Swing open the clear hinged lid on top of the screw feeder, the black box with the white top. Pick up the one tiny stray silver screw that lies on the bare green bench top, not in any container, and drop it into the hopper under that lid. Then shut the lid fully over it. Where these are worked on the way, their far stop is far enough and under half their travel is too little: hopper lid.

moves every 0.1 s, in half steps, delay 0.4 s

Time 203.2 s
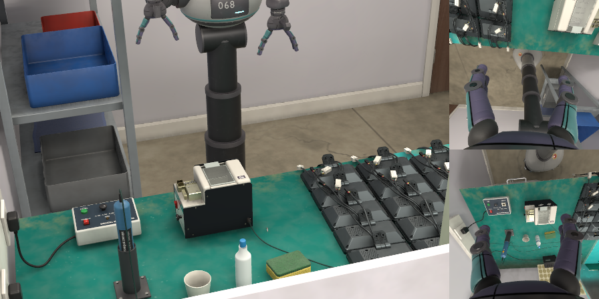C530 R452666694500600500596500527083t500450596i508549597m492549597e468600742 L530680704500600500404500473083t500550596i508451597m492451597e567623742

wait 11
R502504495496498500500
R504510488491496499500
R508516482487494501500
R511522474481494501500
R515528468477492501500e487498490
R518530465471490499500
R521528461466490501500
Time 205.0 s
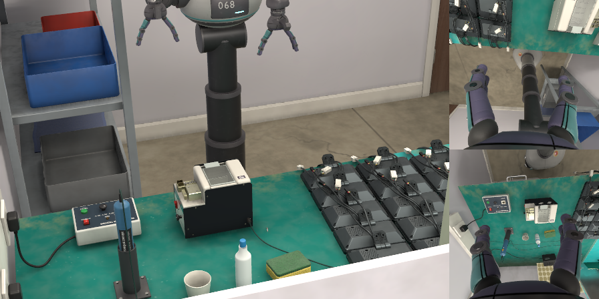C530 R452667693500600497596501528083t500450596i508549597m492549597e468600742 L530680704500600500404500473083t500550596i508451597m492451597e567623742

R525526460462492502500
R527522461460494503500
R526516463457496505500
R526510468456498503500
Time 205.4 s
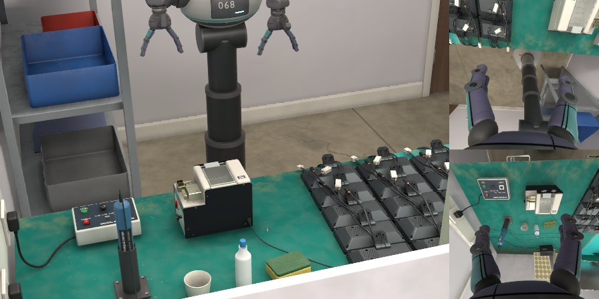C530 R456674685501597477594507534083t500450596i508549597m492549597e465600739 L530680704500600500404500473083t500550596i508451597m492451597e567623742

R533504474455504497500
R553504483461518477500
R579504494474538446500e452512457
R596498502488552417500e438520448
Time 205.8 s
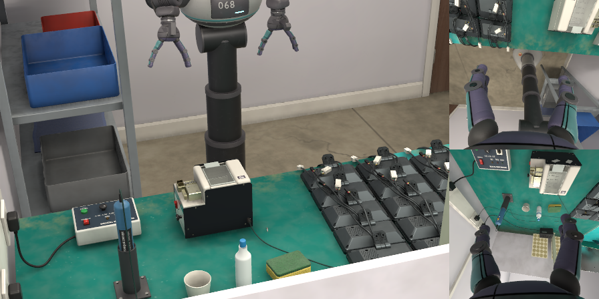C530 R461678677500588453592519534083t500450596i508549597m492549597e463601736 L530680704500600500404500473083t500550596i508451597m492451597e567623742

R590484509498560404500e434526449
R575470510504562403500e434530455
R556460510508562408500e439532462
R537454506511558416500e444532469
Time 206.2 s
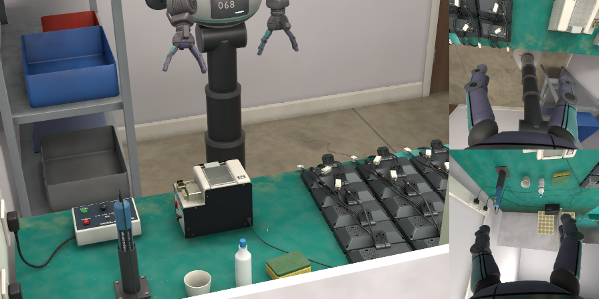C530 R475679673508571430599500511083t500450596i508549597m492549597e453603727 L530680704500600500404500473083t500550596i508451597m492451597e567623742

R519454503511554426500e450530477
R507458501512548439500e458526482
R500466500510538451500e467522488
R497474499506530463500e475518491
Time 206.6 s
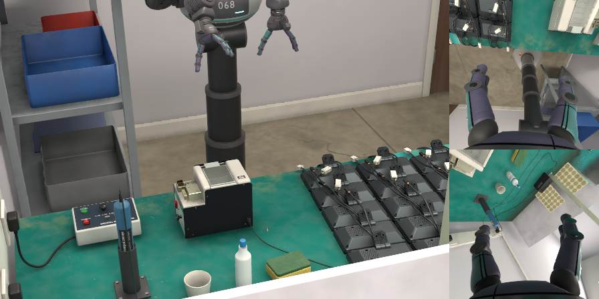C530 R490672675521563425572438468083t500450596i508549597m492549597e440610719 L530680704500600500404500473083t500550596i508451597m492451597e567623742

R496482500505520476500e483512494
R498490501502510488500
hold
hold
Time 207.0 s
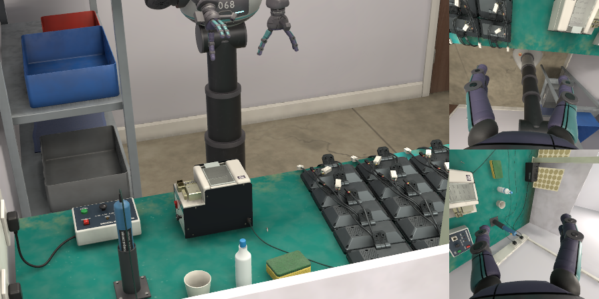C530 R492665675522560423530421447083t500450596i508549597m492549597e433613716 L530680704500600500404500473083t500550596i508451597m492451597e567623742

hold
hold
R498504501 L500502500
R498510501e498512501 L501510502e500512500
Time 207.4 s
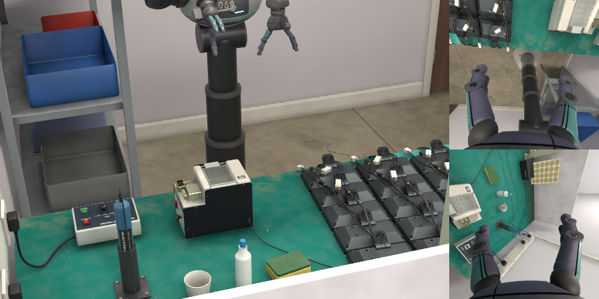C530 R491662675522559422516419443083t500450596i508549597m492549597e431615716 L530680704500600500404500473083t500550596i508451597m492451597e567623742

R501520502e498524501 L501520502e501522502
R501528502e499532503 L500528500e500532500
R500536500e498538501 L500536500e500538500
R500544500e500542500 L498544501e500542500
R500550500e501546497 L498550501e499546498
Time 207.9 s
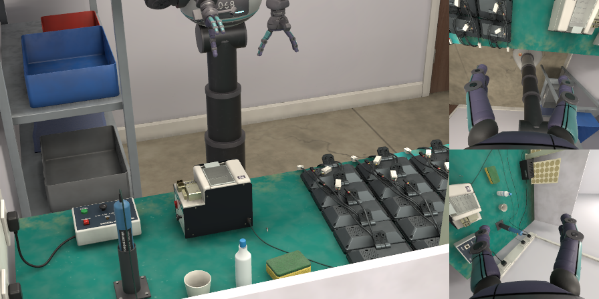C530 R491664675522559422516419444083t500450596i508549597m492549597e431618716 L530682704500600500404500473083t500550596i508451597m492451597e567625742

R500554500e502548495 L500554500e501548497
R500548500e501544497 L500548500e502544499
R501542502e500540500 L501542502e500542500
R501540502e498540501 L501540502e500540500
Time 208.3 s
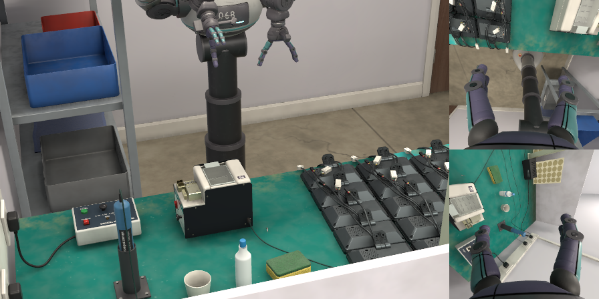C530 R491671675522559422516419444083t500450596i508549597m492549597e431624715 L530689704500600500404500473083t500550596i508451597m492451597e567632742

R500538500e498540501 L500538500e500540500
R500540500e498540501 L500540500e500540500
R500540500e498542501 L500540500e500542500
R500542500e498542501 L500542500e500542500
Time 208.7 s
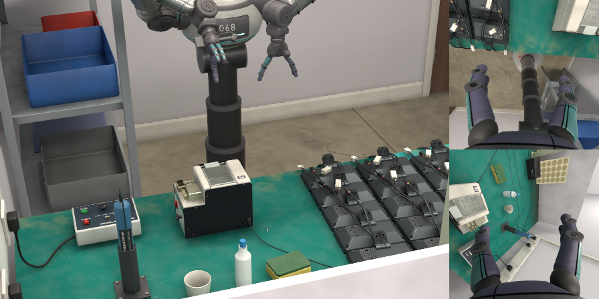C530 R491683675522559422516419444083t500450596i508549597m492549597e432636715 L530701704500600500404500473083t500550596i508451597m492451597e567644742

R498540501e498542501 L500540500e500542500
R499542503e500542500 L501542502e500542500
R501542502e500542500 L501540502e500542500
R500542500e500542500 L500542500e500542500
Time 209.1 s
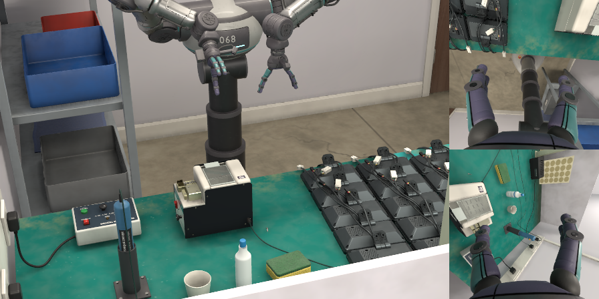C530 R491691675522559422516419444083t500450596i508549597m492549597e432642715 L530709704500600500404500473083t500550596i508451597m492451597e567650742

R500540500e498542501 L500540500e500542500
R500542500e500542500 L500542500e500542500
R500540500e500540500 L500540500e500542500
R500540500e500540500 L498540501e500540500
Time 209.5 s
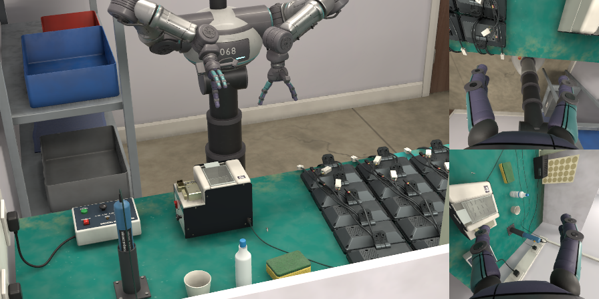C530 R491700675522559422516419444083t500450596i508549597m492549597e432652715 L530718704500600500404500473083t500550596i508451597m492451597e567659742

R500540500e500540500 L498540501e500540500
R501540502e500542500 L501540502e500540500
R501538502e498542501 L501540502e501542502
R500542500e498542501 L500542500e500544500
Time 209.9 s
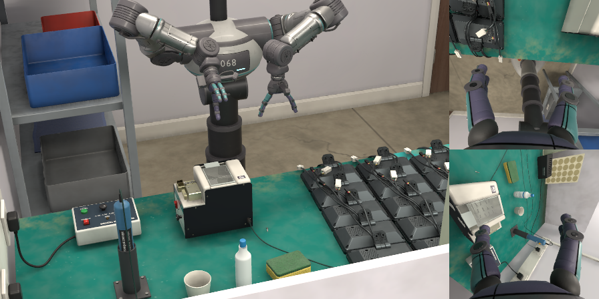C530 R491710675522559422516419444083t500450596i508549597m492549597e432663715 L530728704500600500404500473083t500550596i508451597m492451597e567670742

R500542500e498542501 L500542500e500542500
R500542500e500542500 L500542500e500542500
R500540500e498542501 L500540500e500542500
R500538500e499540503 L500538500e500542500
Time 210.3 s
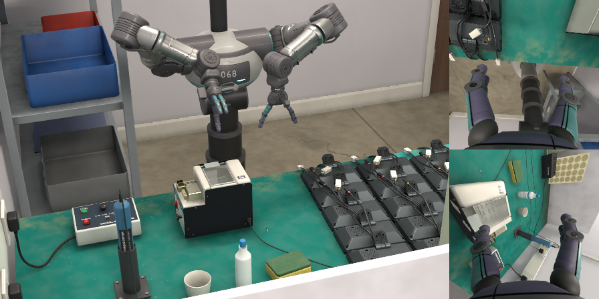C530 R491717675522559422516419444083t500450596i508549597m492549597e432669715 L530736704500600500404500473083t500550596i508451597m492451597e567677742

R498532501e498538505 L500532500e499538503
R499524503e496530506 L500524500e499530503
R501514502e499520503 L498514501e501518502
hold
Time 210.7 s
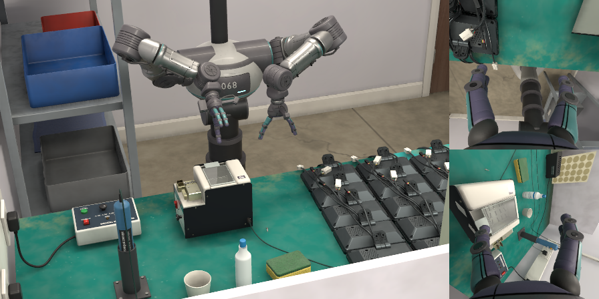C530 R491727675522559422516419444083t500450596i508549597m492549597e432679715 L530745704500600500404500473083t500550596i508451597m492451597e567686742

hold
hold
hold
R499508498502500499500
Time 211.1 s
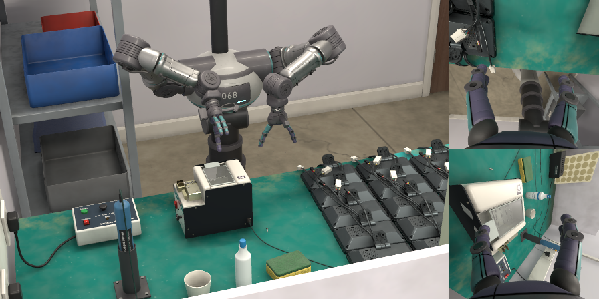C530 R491732675522559422516419444083t500450596i508549597m492549597e431685716 L530750704500600500404500473083t500550596i508451597m492451597e567693742

R500514496
R503520490
R505526485
R504526483
R503524486
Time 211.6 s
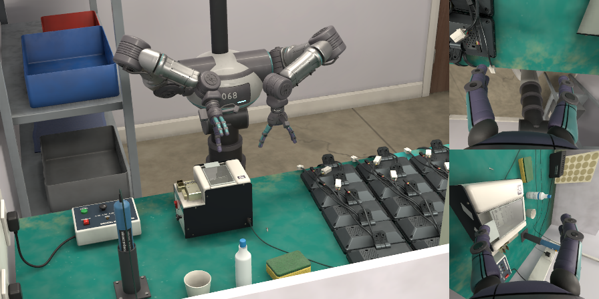C530 R491733675522559422516419443083t500450596i508549597m492549597e431686715 L530750704500600500404500473083t500550596i508451597m492451597e567693742

R504520488
R503518490
R503514492
R503510492
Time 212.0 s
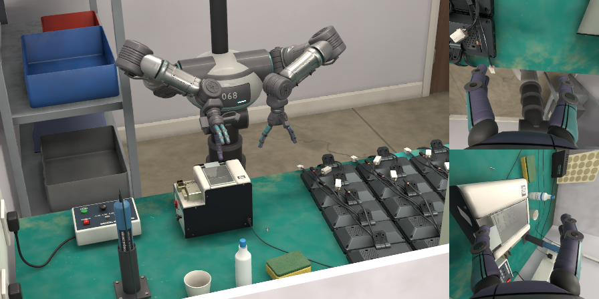C530 R492738672522559422516419443083t500450596i508549597m492549597e434688712 L530750704500600500404500473083t500550596i508451597m492451597e567693742

R503506490
R502500488
R502492488
R503484490
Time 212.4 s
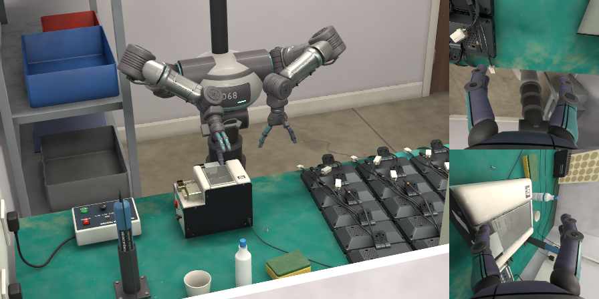C530 R493741670522559422516419443083t500450596i508549597m492549597e435690711 L530750704500600500404500473083t500550596i508451597m492451597e567693742

R503476490
R500468489
R500460485t500502501
R501456480
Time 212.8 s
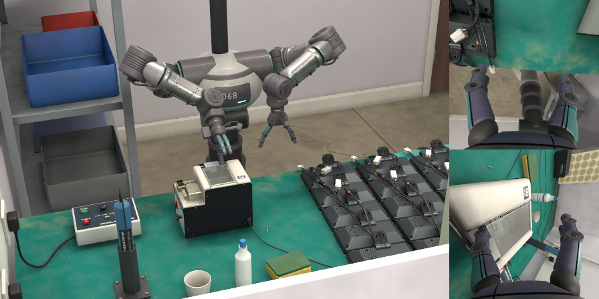C530 R493742667522559422516419443083t500449596i508549597m492549597e435690710 L530750704500600500404500473083t500550596i508451597m492451597e567693742

R503454471
R504454462t500503501 L500500500
R505458455t500504502
R506464450t500506503
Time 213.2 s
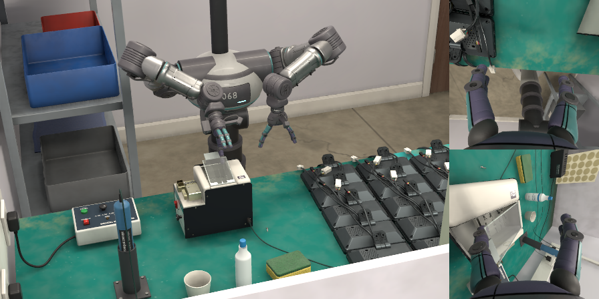C530 R493735665522559422516419443083t500448595i508549597m492549597e435688712 L530750704500600500404500473083t500550596i508451597m492451597e567693742

R509474447
R515480451t500501500
R514486455t500498499
R511494459t500498499
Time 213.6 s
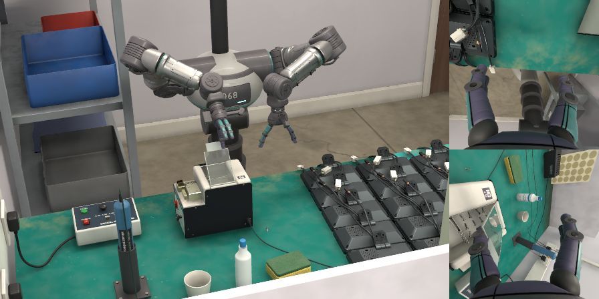C530 R495725658522560423515420442083t500448595i508549597m492549597e437686714 L530750704500600500404500473083t500550596i508451597m492451597e567693742

R509500464
R508502471
R507502480
R504502488
